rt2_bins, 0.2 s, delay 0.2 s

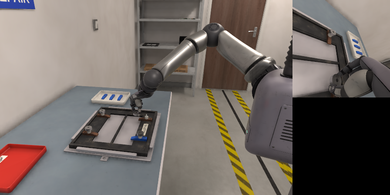R 548 -115 57, -1 0 -100, 88 -47 -1, 10, tips 15 23 104, 14 55 105, 6 37 53, -9 36 47. Base. Camera 178 555 458, 40 -83 -40, -90 -44 0

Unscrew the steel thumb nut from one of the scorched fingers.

0 128 129 119 128 128 126 255 128 128 128 128 128 128 128 128 128 128 128 128 128 128 128
